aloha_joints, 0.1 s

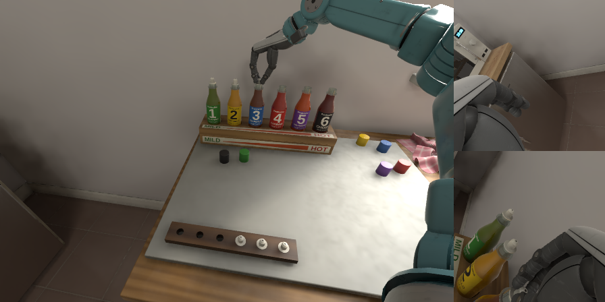R joints -33 117 53 67 119 -57 -18, 628 -481 241, 11 3 -99, 96 26 11, 3, tips 15 36 124, 24 54 125, 6 55 126. L joints 126 84 -58 118 96 -105 34, 403 398 323, 0 0 -100, -100 0 0, 96, tips 15 12 123, 21 -106 124, 4 -106 125. Torso joints 184. Base. Head -36 39. Camera 194 -50 447, 63 -45 -63, -58 -81 0
[2.196, 1.472, -1.020, 2.054, 1.681, -1.831, 0.589, 1.00, 0.015, 0.012, 0.123, 0.021, -0.106, 0.124, 0.004, -0.106, 0.125, -0.583, 2.047, 0.922, 1.173, 2.069, -0.993, -0.317, 0.03, 0.015, 0.036, 0.124, 0.024, 0.054, 0.125, 0.006, 0.055, 0.126, 0.184, 0.000, 0.000, 0.000, -0.620, 0.676]

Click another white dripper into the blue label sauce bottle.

[2.195, 1.474, -1.021, 2.054, 1.681, -1.830, 0.589, 1.00, 0.015, 0.012, 0.123, 0.021, -0.106, 0.124, 0.004, -0.106, 0.125, -0.586, 2.043, 0.920, 1.180, 2.067, -0.985, -0.315, 0.00, 0.015, 0.039, 0.123, 0.024, 0.053, 0.124, 0.006, 0.053, 0.125, 0.184, 0.000, 0.000, 0.000, -0.620, 0.676]
